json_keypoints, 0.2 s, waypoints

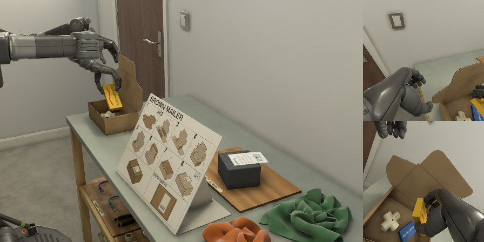R 498 -6 975, 12 -14 -98, 99 -9 14, 48, tips 15 15 124, 20 79 125, 4 77 125, -12 70 121, -27 74 109. L 577 179 1053, 0 -56 -83, -100 1 0, 50, tips 15 -14 124, 21 -79 125, 4 -80 125, -13 -80 122, -27 -82 109. Base. Camera -54 -1701 1571, 43 81 -39, 88 -47 -1
{"right": {"points": [483.5, 11.6, 1092.3, 465.1, -2.5, 969.9, 531.7, -8.8, 979.2], "thumb": [14.7, 15.3, 124.2], "index": [20.1, 79.1, 125.4], "middle": [4.1, 76.6, 125.2], "ring": [-12.4, 69.9, 121.4], "little": [-27.4, 74.1, 109.0]}, "left": {"points": [577.4, 245.9, 1152.7, 541.8, 179.3, 1053.1, 611.8, 178.4, 1053.3], "thumb": [15.0, -14.5, 124.1], "index": [21.2, -79.2, 125.3], "middle": [3.8, -79.7, 125.2], "ring": [-12.9, -80.5, 121.9], "little": [-27.2, -81.5, 109.1]}, "base": [0.0, 0.0, 0.000]}

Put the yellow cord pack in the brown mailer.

{"right": {"points": [488.4, 12.9, 1052.6, 477.6, -3.7, 931.3, 529.7, -7.6, 938.7], "thumb": [16.7, 36.4, 120.1], "index": [19.7, 63.9, 123.1], "middle": [4.7, 71.6, 124.2], "ring": [-12.4, 69.8, 121.5], "little": [-27.4, 74.7, 109.2]}, "left": {"points": [577.3, 245.7, 1152.6, 541.5, 179.1, 1053.1, 611.8, 178.3, 1053.1], "thumb": [15.2, -14.2, 124.1], "index": [21.2, -79.3, 125.3], "ring": [-12.9, -80.3, 121.9], "little": [-27.3, -81.5, 109.1]}}
